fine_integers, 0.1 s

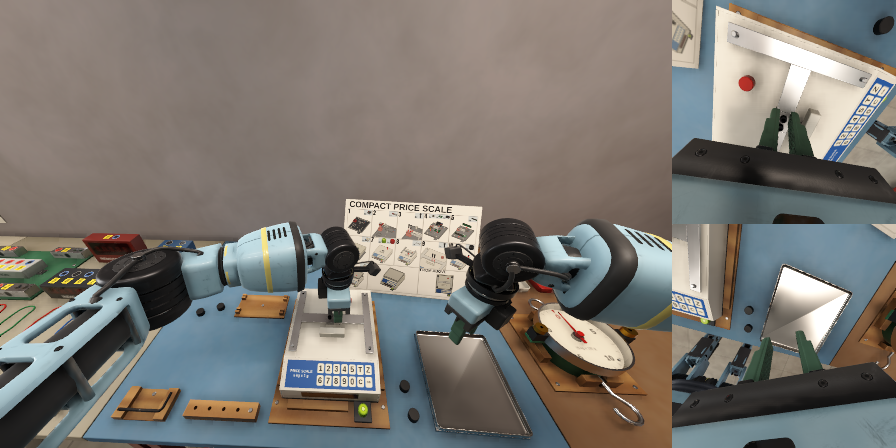R 379 -237 185, 1 0 -100, 51 -86 0, 33. L 468 9 103, -1 0 -100, -100 -7 1, 14. Base. Camera 117 3 602, 84 3 -55, 3 -100 0
37868,-23696,18498,-30305,-8266,-95,3329,46781,926,10297,22941,-21368,-66,1381,0,0,0

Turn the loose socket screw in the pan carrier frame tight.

37872,-23691,18491,-30304,-8266,-94,3277,47080,938,10297,26946,-16010,-43,1380,-7,-3,-2
